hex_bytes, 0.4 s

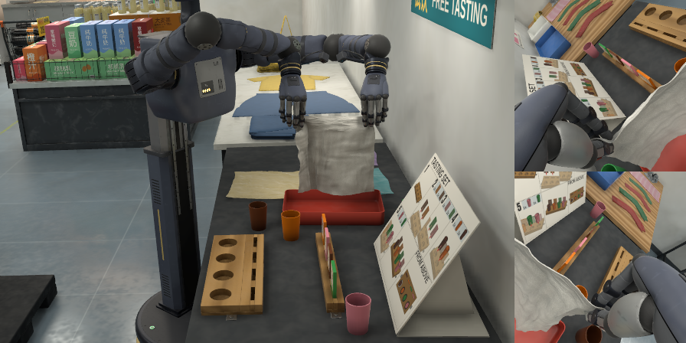R 101 481 1696, 0 100 0, 7 0 -100, 0, tips 14 40 125, 22 49 125, 4 49 127, -12 47 121, -28 49 109. L 294 482 1678, 0 100 0, 25 0 97, 0, tips 14 -37 125, 20 -49 125, 4 -46 125, -13 -47 121, -27 -49 109. Base. Camera 785, -1 35 94, 100 4 0

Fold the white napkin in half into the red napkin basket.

8067E6803802828801FFF800800800800800800800800800800800800800800800809818802800800800FFF800800800800800800800800800800800800800800800800800800
